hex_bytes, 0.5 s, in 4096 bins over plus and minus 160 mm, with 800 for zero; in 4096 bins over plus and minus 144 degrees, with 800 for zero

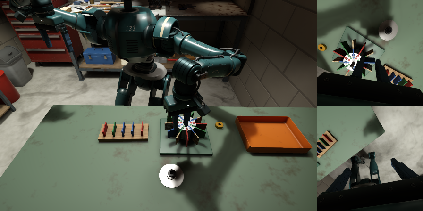R -418 289 685, 0 100 0, -91 0 41, 110. L 74 440 386, 0 100 -1, -95 0 -31, 29. Base. Camera 598, 0 67 74, 100 0 0

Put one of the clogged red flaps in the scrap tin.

8008008008008008000002FB4E99238037FF8EDD63800800800
